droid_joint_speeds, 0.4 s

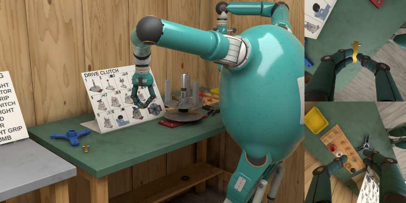R joints 112 92 -90 109 111 -91 -104, 400 -345 313, -1 0 -100, -80 60 0, 37, tips 0 -27 145, 12 26 147, -12 27 147. L joints 100 96 -102 126 -83 61 -106, 367 319 164, 8 -11 -99, -89 -46 -2, 6, tips 0 11 145, 12 -12 146, -12 -12 146. Torso joints 480. Base. Camera -708 1471 604, 64 -72 -26, -75 -66 -1

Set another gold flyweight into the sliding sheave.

[0.00, 0.00, 0.00, 0.00, 0.00, 0.00, 0.00, 0.71, 0.000, 0.000, 0.000, 0.000, 0.000, 0.000, 0.000, 0.000, 0.000, 0.46, -0.67, 0.25, 0.06, 0.26, 0.51, 0.09, 1.00, 0.000, 0.000, 0.000, 0.000, 0.000, 0.000, 0.000, 0.000, 0.000, 0.000, 0.000, 0.000, 0.000]
